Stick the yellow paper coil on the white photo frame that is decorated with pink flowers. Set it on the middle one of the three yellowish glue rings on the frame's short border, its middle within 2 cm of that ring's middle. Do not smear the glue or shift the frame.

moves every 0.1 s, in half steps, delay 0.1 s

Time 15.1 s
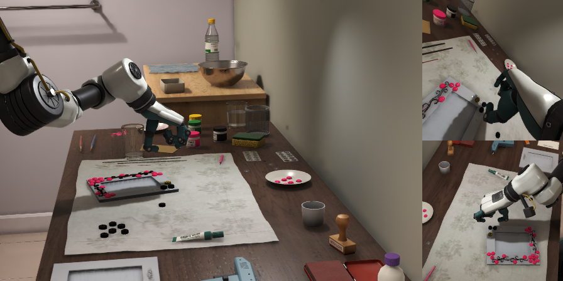C515 R471617659500600500590499543026t516519607i517575607m507544574r490540566l479539559e413569575

hold
hold
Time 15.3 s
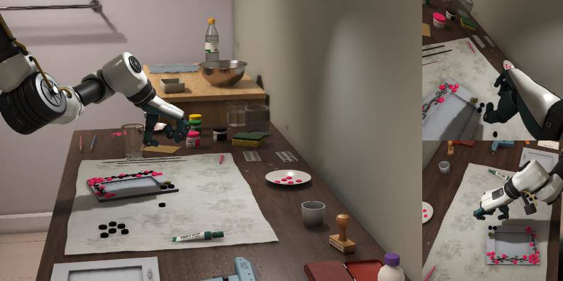C515 R471615659500600500590499543026t516519607i517575607m507544574r490540566l479539559e414568575

hold
hold
hold
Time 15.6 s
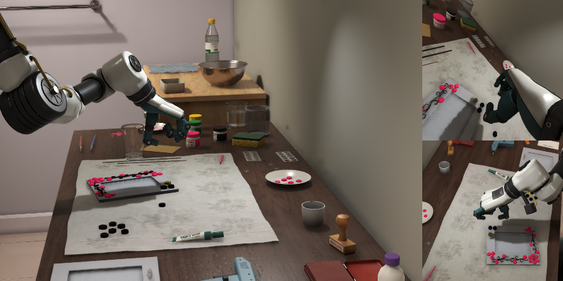C515 R471615659500600500590500543026t516519607i517575607m507544574r490540566l479539559e414568575

R502498501
hold
hold
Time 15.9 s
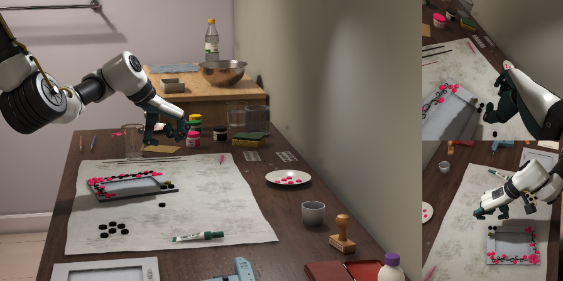C515 R471615659500600500590500543026t516519607i517575607m507544574r490540566l479539559e414568575

hold
R497496500
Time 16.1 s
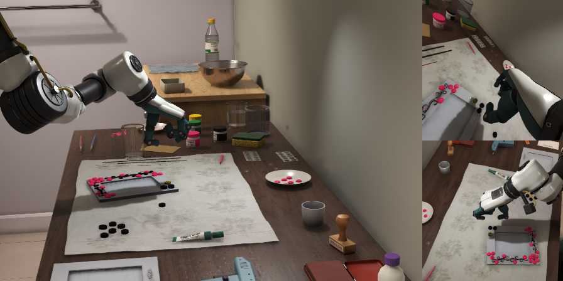C515 R471615659500600500590500543026t516519607i517575607m507544574r490540566l479539559e414568575

hold
hold
